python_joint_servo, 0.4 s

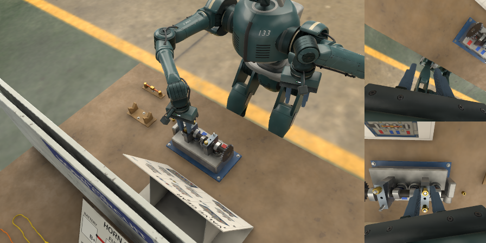R joints 98 8 -96 64 -81 89 -138, 540 -12 141, 0 0 -100, 25 -97 0, 22. L joints 130 71 -93 115 -61 114 -112, 329 318 313, 1 -1 -100, 31 -95 2, 40. Torso joints 331. Base. Camera 1056 628 1141, -41 -51 -76, -66 73 -14
right.servo_j([1.713, 0.134, -1.667, 1.121, -1.405, 1.562, -2.413])
right.gripper.move(0.022)
left.servo_j([2.273, 1.237, -1.619, 2.005, -1.069, 1.998, -1.952])
left.gripper.move(0.040)
torso.move(0.331)
base.move(0.000, 0.000, 0.000)

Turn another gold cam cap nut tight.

right.servo_j([1.718, 0.135, -1.673, 1.122, -1.399, 1.559, -2.513])
right.gripper.move(0.000)
left.servo_j([2.274, 1.236, -1.619, 2.004, -1.068, 1.999, -1.952])
